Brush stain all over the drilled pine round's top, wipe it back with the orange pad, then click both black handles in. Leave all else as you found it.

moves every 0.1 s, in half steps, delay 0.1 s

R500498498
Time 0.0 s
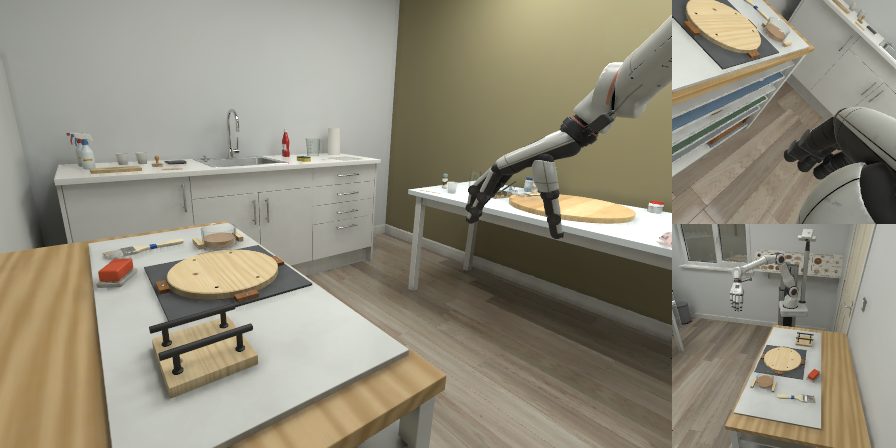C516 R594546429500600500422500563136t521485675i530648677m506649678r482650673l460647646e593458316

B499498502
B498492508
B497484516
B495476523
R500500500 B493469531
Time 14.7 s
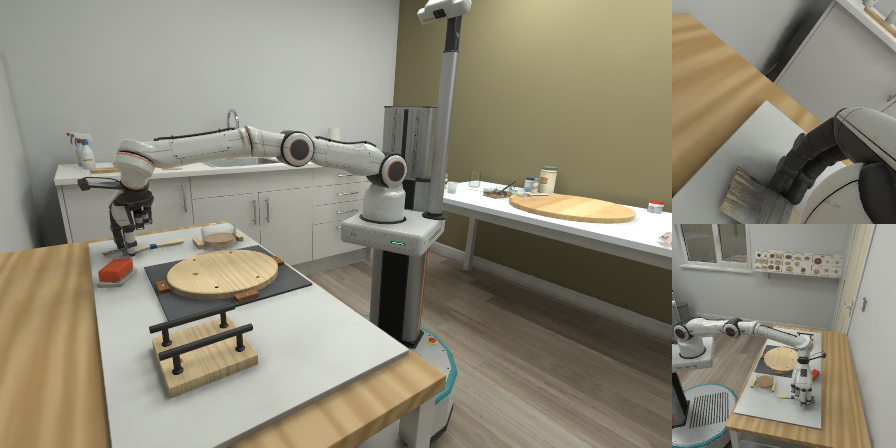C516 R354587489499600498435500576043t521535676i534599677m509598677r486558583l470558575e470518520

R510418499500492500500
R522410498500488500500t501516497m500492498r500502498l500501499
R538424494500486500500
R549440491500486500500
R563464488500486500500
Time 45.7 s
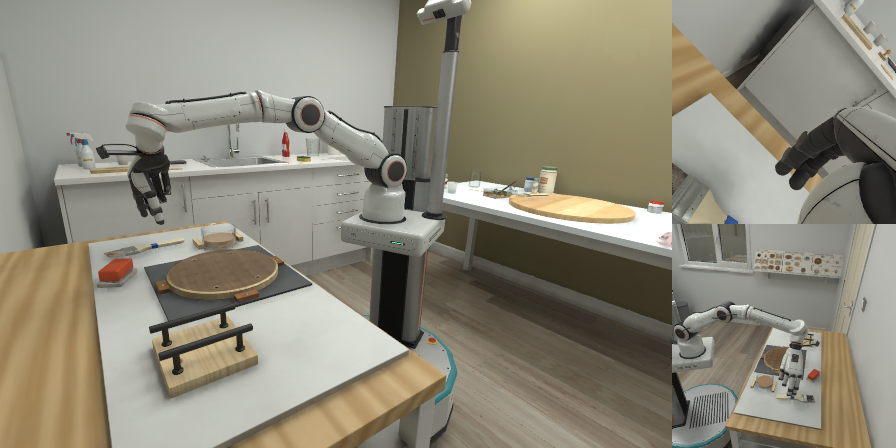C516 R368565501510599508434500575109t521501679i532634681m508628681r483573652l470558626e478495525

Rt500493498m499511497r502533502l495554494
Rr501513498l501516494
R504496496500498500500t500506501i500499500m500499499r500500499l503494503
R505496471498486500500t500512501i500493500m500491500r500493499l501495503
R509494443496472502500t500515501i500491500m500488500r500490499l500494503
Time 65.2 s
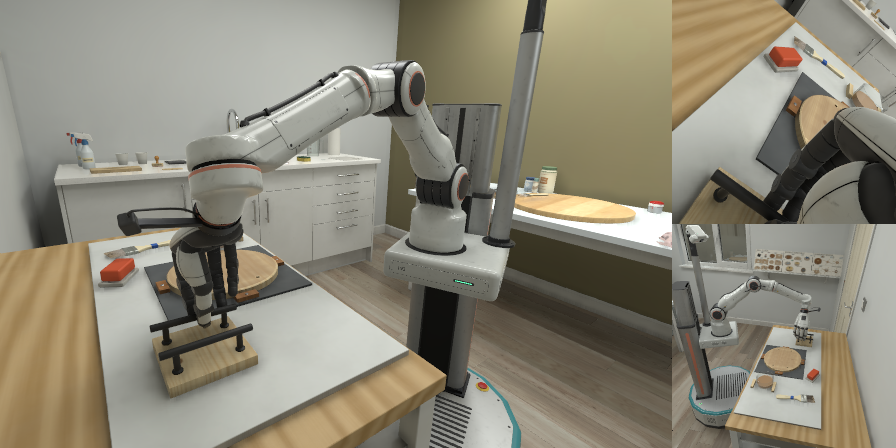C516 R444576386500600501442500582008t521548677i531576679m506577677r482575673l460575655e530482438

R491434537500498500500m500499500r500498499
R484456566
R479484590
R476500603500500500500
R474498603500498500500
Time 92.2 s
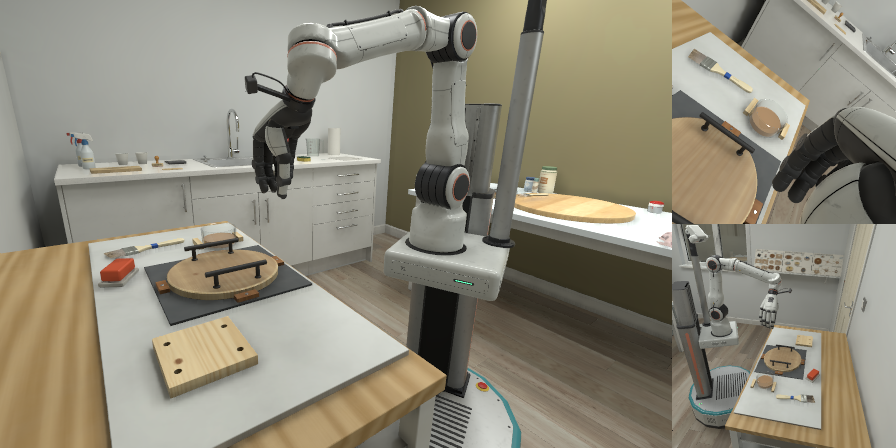C516 R466533447500600500443500582050t521531677i530602678m506602678r482603672l461606655e569450487

hold
hold
hold
hold
hold
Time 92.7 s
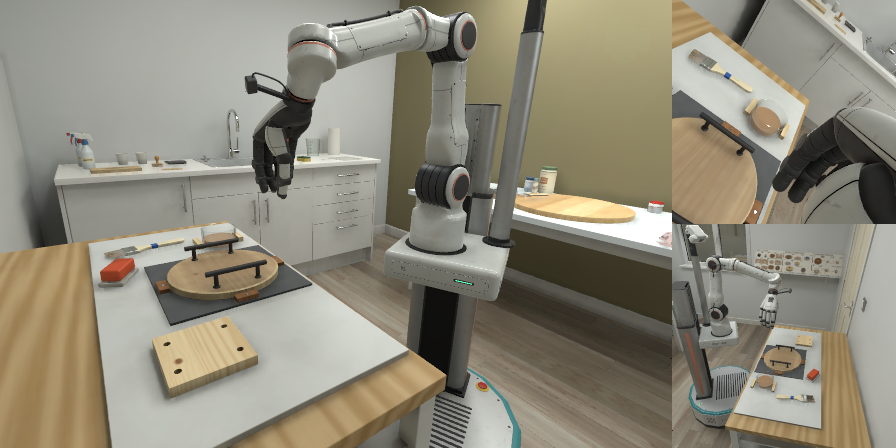C516 R466533447500600500443500582050t521531677i530602678m506602678r482603672l461606655e569450487

hold
hold
hold
hold
hold
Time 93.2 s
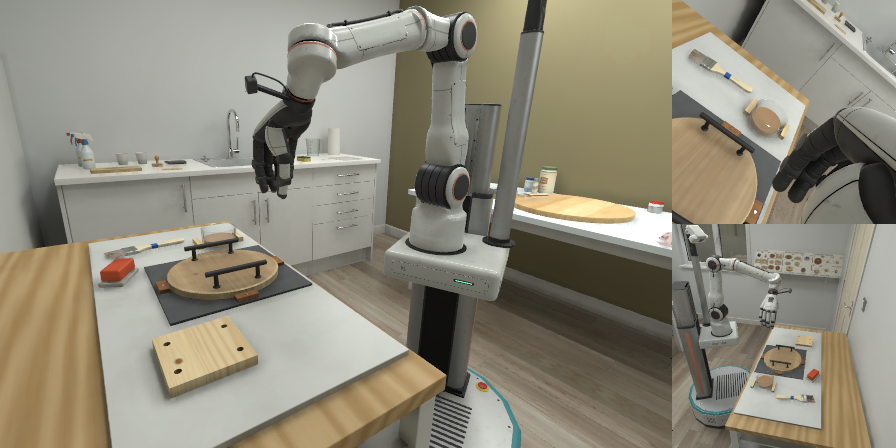C516 R466533447500600500443500582050t521531677i530602678m506602678r482603672l461606655e569450487

done
